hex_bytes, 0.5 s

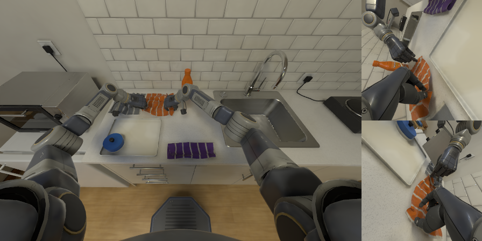R -64 587 555, 1 95 31, -100 -1 6, 16, tips 14 25 124, 17 69 128, 6 44 74, -10 40 65, -21 39 58. L -244 573 555, 0 90 43, -100 0 1, 0, tips 15 -38 126, 17 -52 126, 6 -45 64, -10 -42 57, -22 -42 51. Base. Head 0 52. Camera 1540, 0 79 62, 100 0 0

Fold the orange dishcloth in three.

86885A83183289F85BC738008008007F17E97EF8008008008008008007F77FE811800800800800800800FFF800800800800800800800800800800800800800800800800800800800800
